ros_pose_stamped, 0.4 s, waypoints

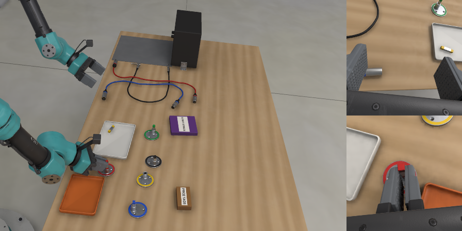R 620 -259 46, 77 18 -61, 22 -98 0, 7. L 604 141 135, 80 -32 -51, -34 -94 5, 94. Camera 637 -1131 949, 18 77 -62, 98 -16 9
right_pose: {position: {x: 0.6195, y: -0.2587, z: 0.0459}, orientation: {x: -0.891, y: -0.097, z: -0.440, w: 0.051}}
right_gripper: {position: 0.0069}
left_pose: {position: {x: 0.6043, y: 0.1414, z: 0.1347}, orientation: {x: 0.857, y: -0.137, z: 0.485, w: 0.106}}
left_gripper: {position: 0.0940}

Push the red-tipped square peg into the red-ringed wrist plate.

right_pose: {position: {x: 0.6195, y: -0.2587, z: 0.0357}, orientation: {x: -0.891, y: -0.097, z: -0.440, w: 0.051}}
right_gripper: {position: 0.0000}
